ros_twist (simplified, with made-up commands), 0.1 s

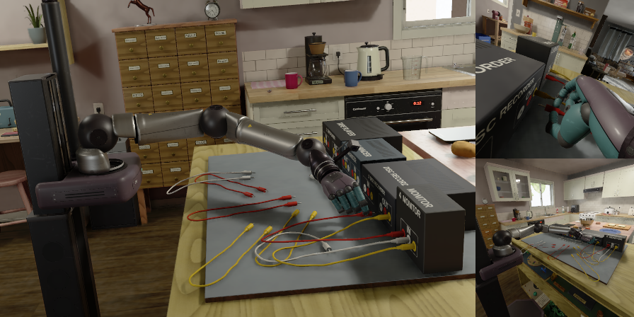R 740 -351 42, 39 -40 -83, -2 -91 42, 0, tips 18 35 106, 19 56 108, 6 45 63, -10 43 55, -22 41 50. Base. Camera 422 -1496 547, 2 96 -28, 100 -5 -8

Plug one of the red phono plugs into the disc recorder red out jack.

twist: {linear: {x: 0.024, y: 0.000, z: 0.005}, angular: {x: 0.01, y: 0.13, z: 0.00}}
gripper: {position: 0.000}
thumb: {thumb_x: 0.000, thumb_y: 0.000, thumb_z: 0.000}
index: {index_x: 0.000, index_y: 0.000, index_z: 0.000}
middle: {middle_x: 0.000, middle_y: 0.000, middle_z: 0.000}
ring: {ring_x: 0.000, ring_y: 0.000, ring_z: 0.000}
little: {little_x: 0.000, little_y: 0.000, little_z: 0.000}
cmd_vel: {linear: {x: 0.000, y: 0.000}, angular: {z: 0.00}}
